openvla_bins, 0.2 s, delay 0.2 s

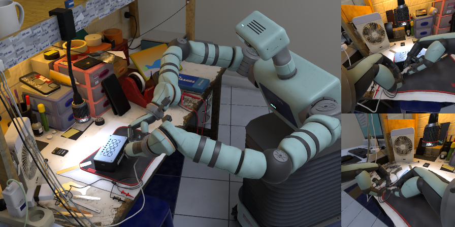R -102 106 1103, 4 95 -30, -100 5 4, 0, tips 12 32 104, 14 49 105, 5 36 59. L -101 129 1087, 2 42 91, 100 -4 -1, 0, tips 15 -32 90, 16 -45 92, 5 -37 56. Camera 780, -2 -84 -55

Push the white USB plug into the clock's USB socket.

128 128 128 128 128 128 0 130 129 128 128 128 128 128 128 127 128 128 128 128 128 128 0 128 128 128 128 128 128 128 128 129
